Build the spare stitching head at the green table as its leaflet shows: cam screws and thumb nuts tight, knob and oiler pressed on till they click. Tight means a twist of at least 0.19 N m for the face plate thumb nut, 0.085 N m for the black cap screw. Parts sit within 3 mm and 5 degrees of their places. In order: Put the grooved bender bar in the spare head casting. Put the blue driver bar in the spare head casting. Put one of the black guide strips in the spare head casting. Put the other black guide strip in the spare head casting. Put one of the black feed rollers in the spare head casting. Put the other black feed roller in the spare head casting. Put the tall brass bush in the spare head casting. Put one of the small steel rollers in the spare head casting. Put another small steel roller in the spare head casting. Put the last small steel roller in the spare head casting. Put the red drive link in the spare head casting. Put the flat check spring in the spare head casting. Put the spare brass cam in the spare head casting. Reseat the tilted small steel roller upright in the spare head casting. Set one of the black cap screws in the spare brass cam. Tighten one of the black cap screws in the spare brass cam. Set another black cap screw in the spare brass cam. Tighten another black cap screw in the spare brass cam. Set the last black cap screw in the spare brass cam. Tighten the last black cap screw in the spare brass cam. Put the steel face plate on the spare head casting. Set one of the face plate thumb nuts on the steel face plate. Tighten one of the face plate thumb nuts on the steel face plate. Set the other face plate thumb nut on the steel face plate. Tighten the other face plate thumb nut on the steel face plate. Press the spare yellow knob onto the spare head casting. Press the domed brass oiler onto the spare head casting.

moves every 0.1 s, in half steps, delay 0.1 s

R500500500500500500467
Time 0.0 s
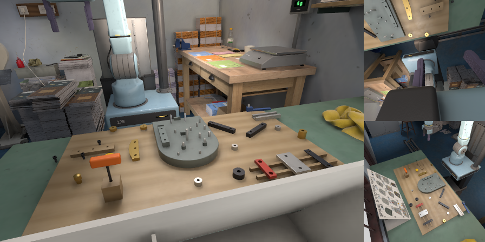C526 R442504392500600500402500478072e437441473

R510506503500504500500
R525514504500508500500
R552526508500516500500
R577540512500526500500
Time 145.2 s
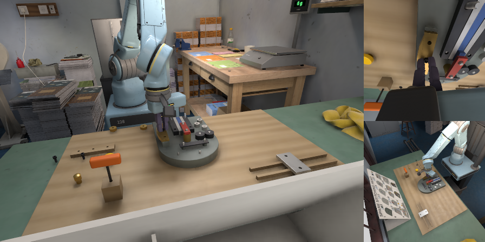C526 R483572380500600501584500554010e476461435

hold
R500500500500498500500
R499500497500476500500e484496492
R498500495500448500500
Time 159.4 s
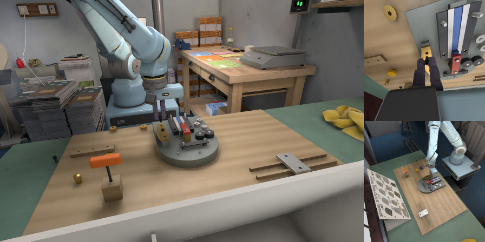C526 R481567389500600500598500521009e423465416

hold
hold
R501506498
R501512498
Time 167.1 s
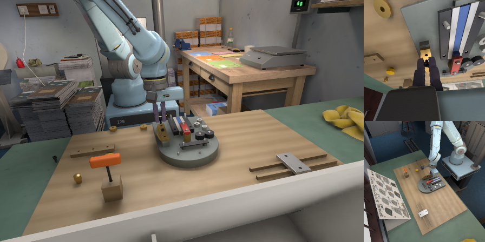C526 R481568389502599488597501522008e426462419

hold
R500500500511500501500
R500502500522500504500
R500506500530500506500
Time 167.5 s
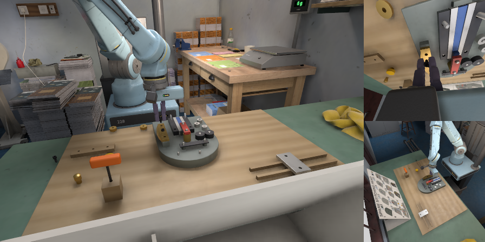C526 R481568389501600493598500522008e425463419

R501506503535500506500
R499506502536500504500
R500506500536500504500
R500504500533500505500
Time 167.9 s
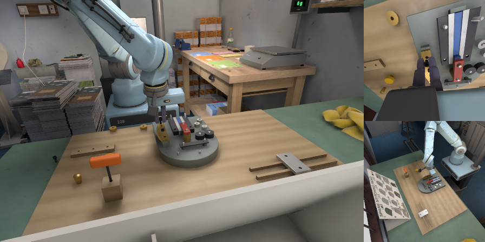C526 R481569389497598519598498522008e422471410

R500504500527498504500
R500502500514500503500
hold
hold
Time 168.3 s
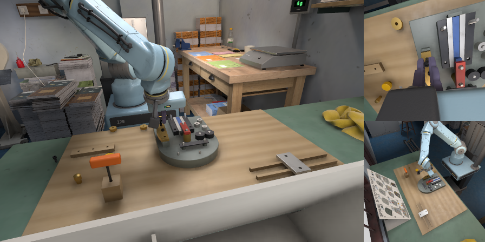C526 R481570389495594534598497522008e422478403

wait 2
R500502500
R500504500
R500506500
R500508500
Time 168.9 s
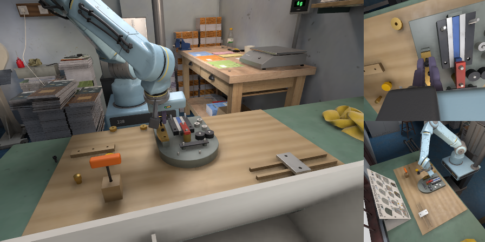C526 R481570389495594534598498522008e422478403

R500508500
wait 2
R500502500
R499498502
hold
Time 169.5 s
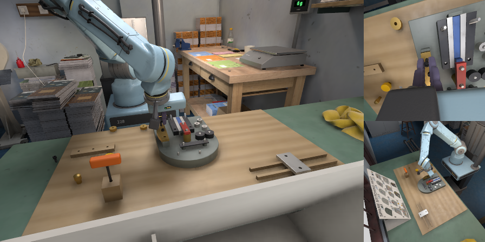C526 R481571389495594534598498522008e423479403

R500498504
R501500503
hold
hold
R500502500
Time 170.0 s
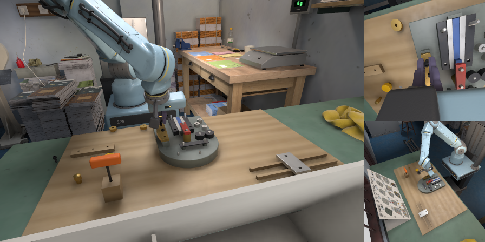C526 R481570390495594534598498522008e422478403

R500504500
R500506500
R500506500
R500504500
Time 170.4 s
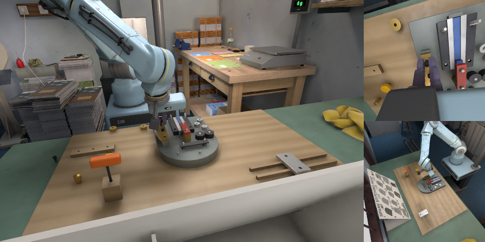C526 R481571390495594534598498522008e423479403

hold
hold
R500502500500500500510
R500502500500500500506
hold
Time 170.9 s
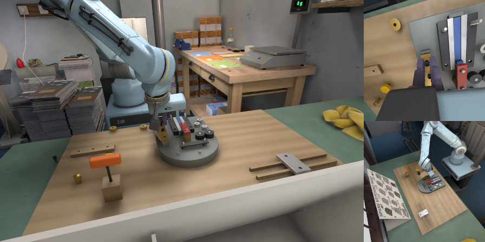C526 R481572390495594534598498522014e423479403

hold
R498500499
R496500498
R496500498494500499500
